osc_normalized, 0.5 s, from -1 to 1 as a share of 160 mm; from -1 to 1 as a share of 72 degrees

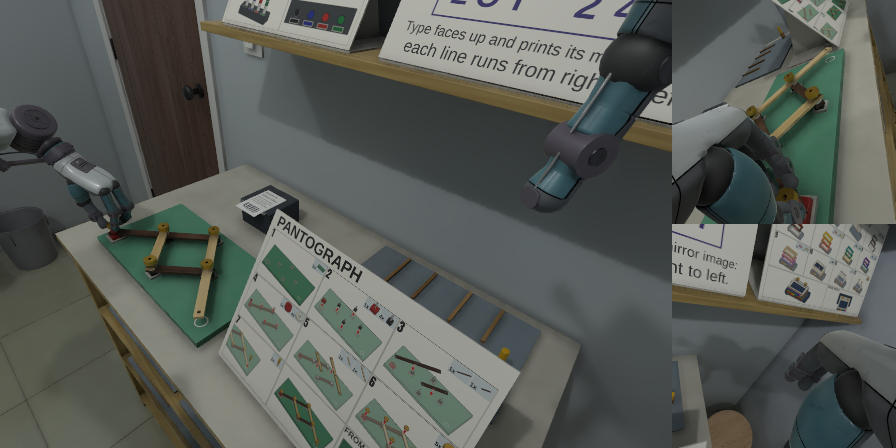R 590 -98 522, 0 -1 -100, 87 -50 0, 119, tips 21 -14 152, 30 130 154, 6 130 155. L 308 766 66, 7 -5 -100, -73 68 -9, 12, tips 29 -43 152, 35 -76 155, 7 -73 154. Base. Camera 334 -136 609, 48 66 -58, 83 -56 6

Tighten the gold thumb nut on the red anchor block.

[0.000, 0.000, 0.000, 0.000, 0.000, 0.000, -1.00, 0.000, 0.000, 0.000, 0.000, 0.000, 0.000, 0.000, 0.000, 0.000, 0.015, 0.007, 0.002, -0.003, -0.001, -0.515, 1.00, -0.039, 0.032, 0.018, -0.001, -0.011, 0.004, 0.008, -0.036, 0.017, 0.000, 0.000, 0.000]
